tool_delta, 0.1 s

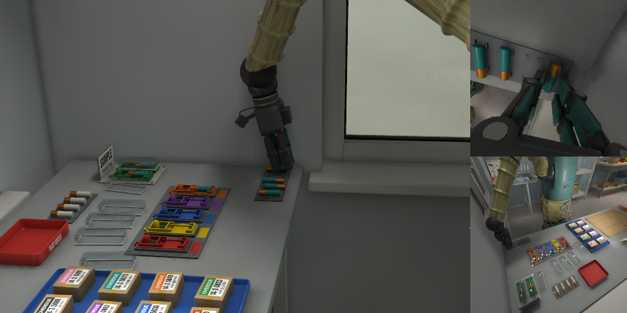R 91 621 1616, 22 97 -4, 18 0 98, 23. Base. Camera 655, -1 35 94, 100 4 0

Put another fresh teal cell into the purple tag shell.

R501500504500500500500 B500500500
